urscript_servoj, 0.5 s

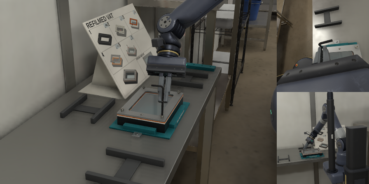R joints -18 42 88 51 55 -114, 475 288 967, -10 64 -76, 99 16 1, 5. Torso joints 533. Base. Camera 220 1150 1382, 33 -85 -40, -94 -35 -1
servoj([-0.3201, 0.7365, 1.5394, 0.8947, 0.9542, -1.9888])
rq_move(244)
set_torso([0.533])
set_base([0.000, 0.000, 0.0000])

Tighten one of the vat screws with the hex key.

servoj([-0.3226, 0.7391, 1.5404, 0.8915, 0.9479, -1.9869])
rq_move(255)
set_base([0.000, 0.000, -0.0001])
